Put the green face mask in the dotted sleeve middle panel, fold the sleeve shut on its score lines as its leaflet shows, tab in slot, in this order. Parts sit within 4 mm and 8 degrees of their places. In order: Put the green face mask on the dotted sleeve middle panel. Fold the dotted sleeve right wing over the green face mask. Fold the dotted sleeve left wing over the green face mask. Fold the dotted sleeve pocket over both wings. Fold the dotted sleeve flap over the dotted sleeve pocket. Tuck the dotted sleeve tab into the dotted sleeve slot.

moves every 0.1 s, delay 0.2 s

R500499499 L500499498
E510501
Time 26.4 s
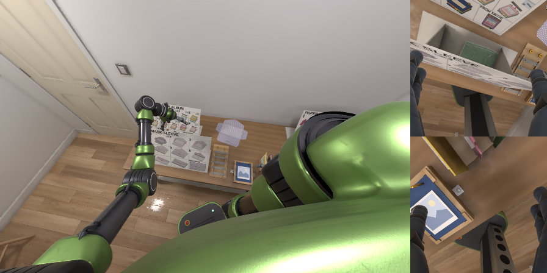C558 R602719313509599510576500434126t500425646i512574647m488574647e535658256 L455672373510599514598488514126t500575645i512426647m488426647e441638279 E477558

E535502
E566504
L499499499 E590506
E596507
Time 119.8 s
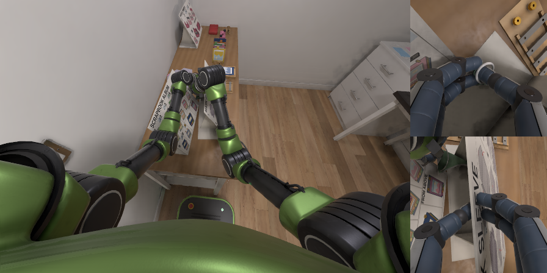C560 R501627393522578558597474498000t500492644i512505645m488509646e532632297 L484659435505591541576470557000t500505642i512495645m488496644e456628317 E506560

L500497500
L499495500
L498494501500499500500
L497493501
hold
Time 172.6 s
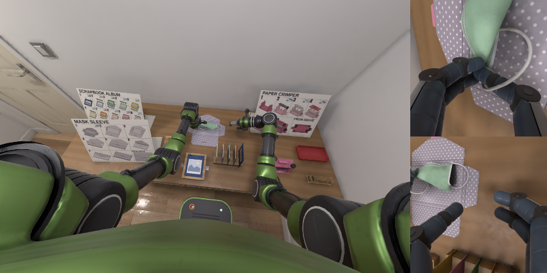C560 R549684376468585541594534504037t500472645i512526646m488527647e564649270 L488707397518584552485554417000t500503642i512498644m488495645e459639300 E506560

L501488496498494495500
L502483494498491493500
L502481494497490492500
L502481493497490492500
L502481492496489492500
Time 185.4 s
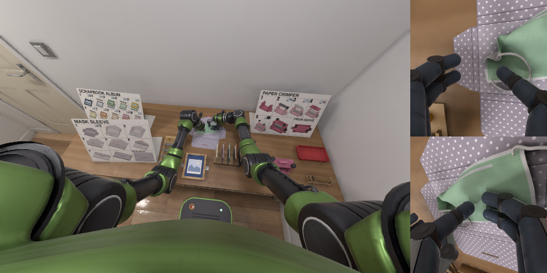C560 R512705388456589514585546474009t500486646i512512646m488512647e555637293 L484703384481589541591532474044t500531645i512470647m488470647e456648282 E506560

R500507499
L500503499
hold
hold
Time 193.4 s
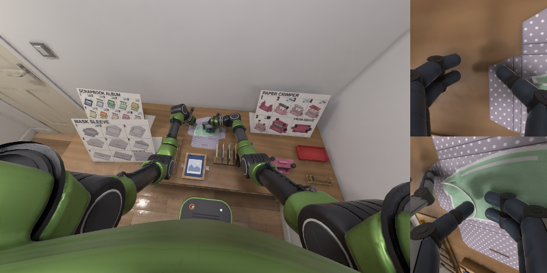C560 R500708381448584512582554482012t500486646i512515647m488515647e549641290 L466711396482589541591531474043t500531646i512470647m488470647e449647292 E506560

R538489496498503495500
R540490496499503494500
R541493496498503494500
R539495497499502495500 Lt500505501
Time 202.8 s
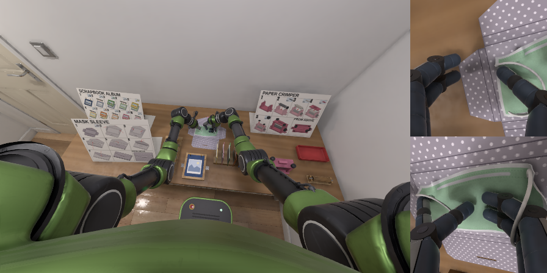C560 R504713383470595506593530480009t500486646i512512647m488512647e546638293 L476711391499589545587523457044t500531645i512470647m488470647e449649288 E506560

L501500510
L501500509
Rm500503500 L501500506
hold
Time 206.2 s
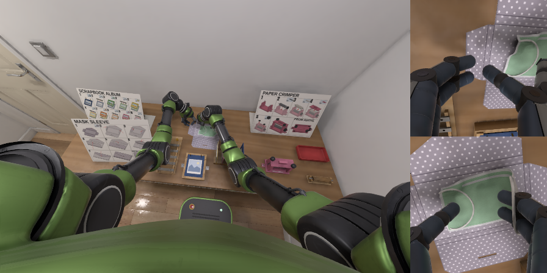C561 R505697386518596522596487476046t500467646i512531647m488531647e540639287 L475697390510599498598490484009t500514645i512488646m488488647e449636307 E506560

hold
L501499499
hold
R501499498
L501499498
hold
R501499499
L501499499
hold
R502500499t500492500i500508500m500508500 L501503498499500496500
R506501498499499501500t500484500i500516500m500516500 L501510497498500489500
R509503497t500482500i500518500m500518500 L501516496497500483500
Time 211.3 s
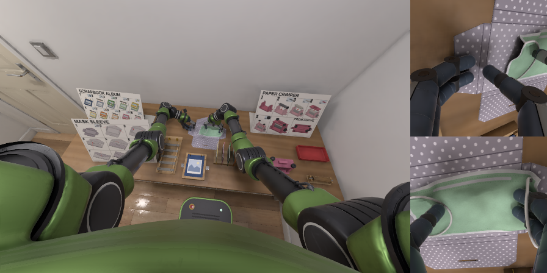C560 R512712383496600501598504480084t500448645i512550647m488550647e544637295 L473712386541591494590459486009t500514645i512488647m488487646e439632313 E506560

R501491498503500513500i500488500 Li500493501m500495502
R502492498503500515500t500512500i500488500m500488500 Li500494502
R503493497503500515500t500512500i500488500m500488500
R504495497503500515500t500512500i500488500m500488500
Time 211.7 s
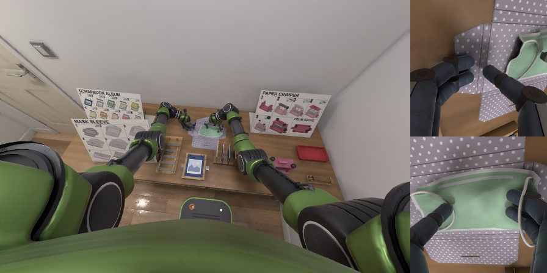C560 R515706385487599503597513481063t500460645i512540647m488540647e549634296 L476709388541591494590459486010t500514645i512486646m488487646e443628316 E506560

R504495498503500515500t500512500i500488500m500488500
R505496497503500516500t500512500i500487500m500488500
R505497497503500516500t500512500i500487500m500487500 Li500495502
R505497497503500516500i500491500m500491500
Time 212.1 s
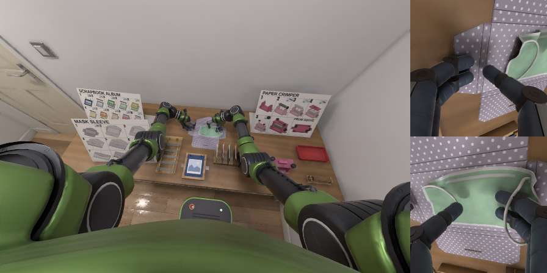C560 R512709382471595506593530481036t500473645i512527647m488527647e549640291 L473712386541591494590459486010t500514645i512486646m488487647e439632313 E506560

R504497498503500515500t500507498i500494498m500494498
R504498497503500515500t500503500i500496500m500496500
R503498498503500512500t500505498i500495498m500495498 Li500496502
R503500498502500509500t500512496i500490497m500490497
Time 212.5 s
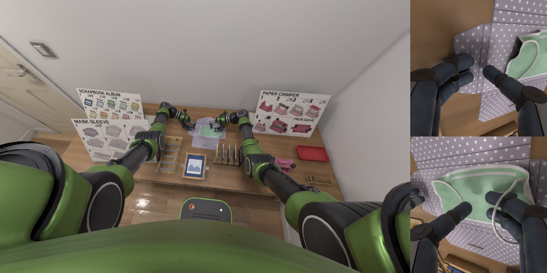C560 R513708381454588509587547483014t500484645i512516646m488516646e553641290 L473712386540591494590459486010t500514645i512486646m488487647e439632313 E506560

R501500498501500506500t500501500i500499500m500499500
R501501498t500505498i500496499m500496499
R500502498t500494503i500504502m500504502
R500502498
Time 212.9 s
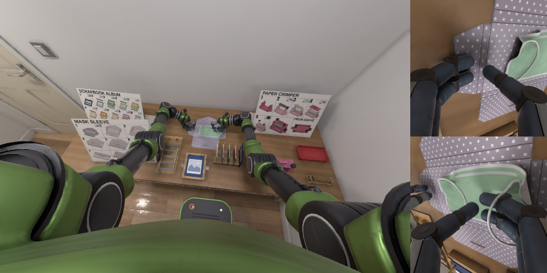C560 R514708381446583511582556484002t500491643i512510645m488510645e555641291 L473712386540591494590459486010t500514645i512487646m488487647e439632313 E506560

R499502498m500503502
R499502498i500501501m500501501
R499502497 Li500496503
R500502497
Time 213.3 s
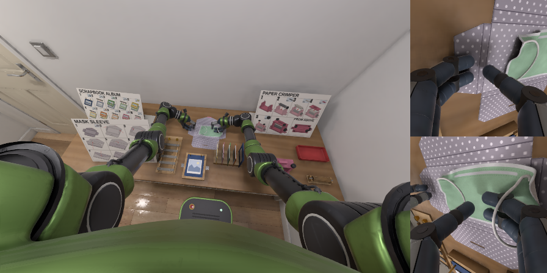C560 R514708381445583511581556483009t500486645i512513646m488513647e555640291 L473712386540591494590459486010t500514645i512487646m488487647e439632313 E506560

hold
R500502498 Li500496502
hold
R500502498
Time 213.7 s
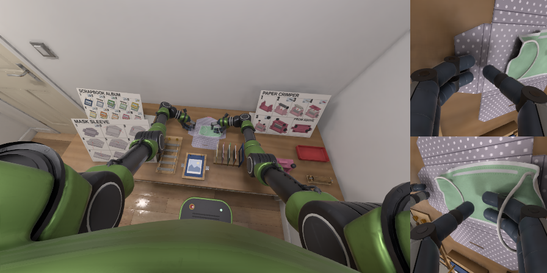C560 R514709380445583511581556483010t500486645i512513647m488513647e555641291 L473712386540591494590459486009t500514645i512487647m488487647e439632313 E506560

R501502498
R502503498
R502503499 Li500496501
hold
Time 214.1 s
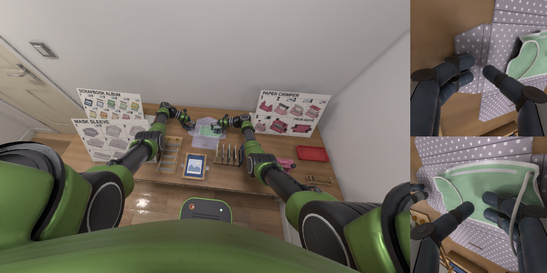C560 R514710380445583511581556483010t500486645i512513647m488513647e555641291 L473712386540591494590459486009t500514645i512487647m488487647e439632313 E506560

R501501499
Li500495501
R500500499
hold
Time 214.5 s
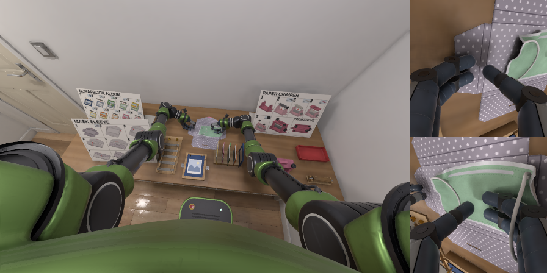C560 R514711380445583511581556483010t500486645i512513647m488513647e555640291 L473712386540591494590459486009t500514645i512487647m488487647e439632313 E506560

Lm500496501
hold
R500500499
R500502499
R500503499
hold
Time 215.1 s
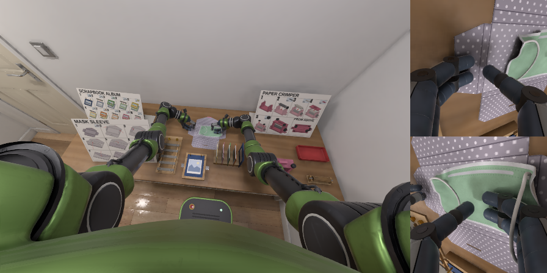C560 R517707383445583511581556484010t500486645i512513647m488513647e559636294 L476709388540591494590459486010t500514645i512487646m488487646e443628316 E506560

R499501499
R496501499500499500500
R493501499 Li500496502
R491500499i500501500
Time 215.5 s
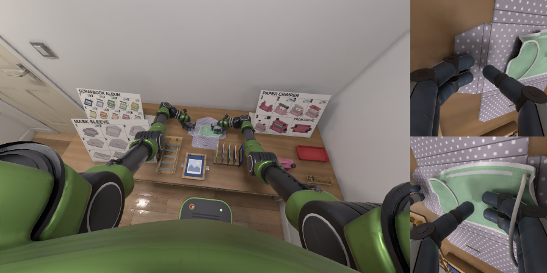C560 R514712380445583511581556483009t500486645i512512647m488513647e555640292 L473712386540591494590459486010t500514645i512487646m488487646e439632313 E506560

R490500500500499500500m500501500 Lm500497502
R490500500
R490500500500498500500m500502500
R490500499i500502500
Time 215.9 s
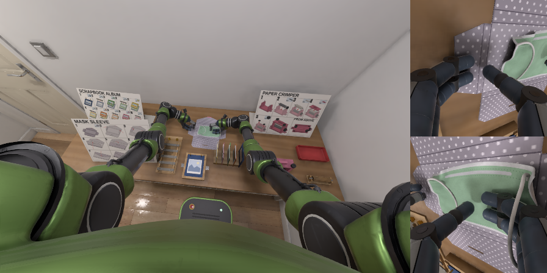C560 R511712380445583511581556484009t500486645i512512646m488512646e554639293 L473712386540591494590459486010t500514645i512487647m488487647e439632313 E506560

R490500499i500502501m500502501 Li500496501
R490500500500499500500
R492500500i500503501
Rm500502501
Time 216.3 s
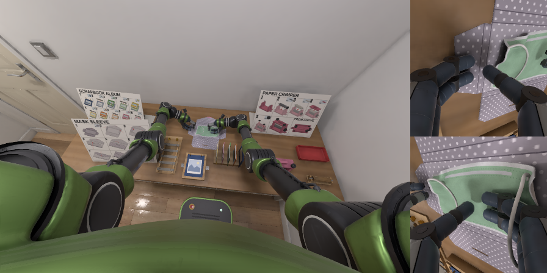C560 R508712380445583510582556486009t500486645i512512646m488512646e553638295 L473712386540591494590459486010t500514645i512487647m488487647e439631313 E506560

R497500499 Li500497501
hold
Ri500503501
Rm500503501 Lm500497501
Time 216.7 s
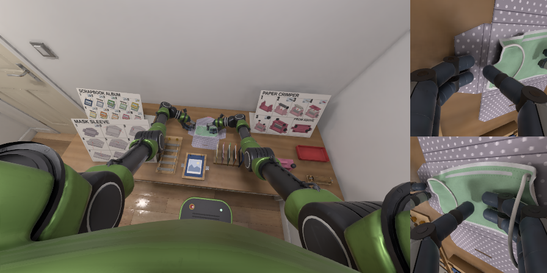C560 R506712381445583509582556486009t500486645i512513646m488512646e552637296 L473712386540591494590459486010t500514645i512487647m488487647e439631313 E506560

R500500498
L502497498
L503492498500500501500
L504486498
Ri500503501 L505483497500500502500i500501500m500501500
Ri500503502 L511485497i500502499m500502499
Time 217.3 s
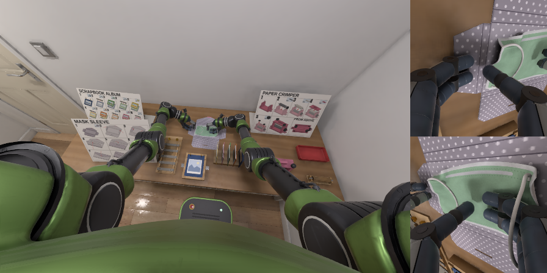C560 R510708383445583509582556486010t500486645i512513646m488513646e556633298 L477708388540591494590459486011t500514645i512485647m488485647e443628315 E506560

Rm500503502 L518489497
L524493498501500501500i500502499m500502499
L526496498i500501500
L526499498500500501500
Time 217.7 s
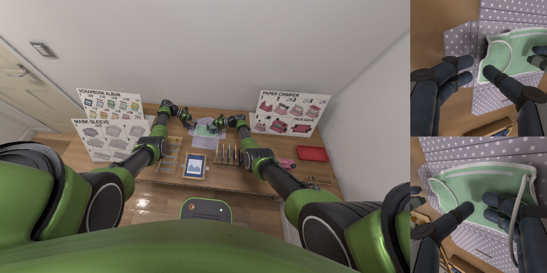C560 R510708383445583509582556486010t500486645i512513647m488513647e556633298 L479704388538592494591461486010t500514645i512486647m488486647e445632311 E506560

Rm500503501 L524501498500500501500
L518506498
L511510498
L505512499
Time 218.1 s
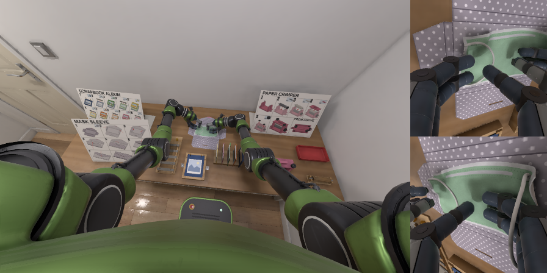C560 R510708383445583509582556486009t500486645i512513647m488513647e556633298 L488703388537593494592462486010t500514645i512487647m488487646e448633310 E506560

Ri500503501 L502512499
R501498498500500499500m500503500 L501510499
R503495498500500497500 L500507500
R508494497500500496500 L500504500
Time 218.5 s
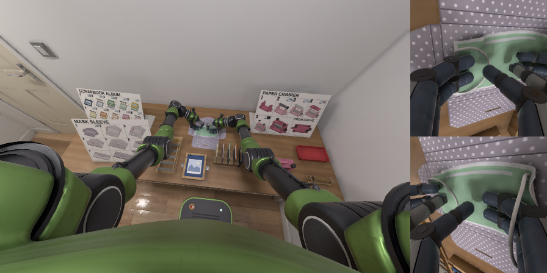C560 R510708383445583509582556486009t500486645i512513647m488513647e556633298 L490707387537593494592462486010t500514645i512487647m488487646e450631312 E506560

R514493496499500495500
R518494496499501494500i500499499m500499500
R519495496499501493500i500498499m500498500
R520496496499501493500 Lm500499501
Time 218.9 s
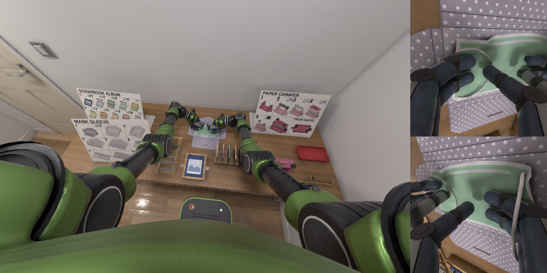C561 R512707383448585509584553486012t500486645i512515648m488515647e556636295 L490709388537593494592462486008t500514645i512488646m488488646e450630313 E506560

R520495496499501492500 Li500498501
R519495497499501492500
R519495496498500491500 Lm500498501
R518494497498500490500 Li500497501
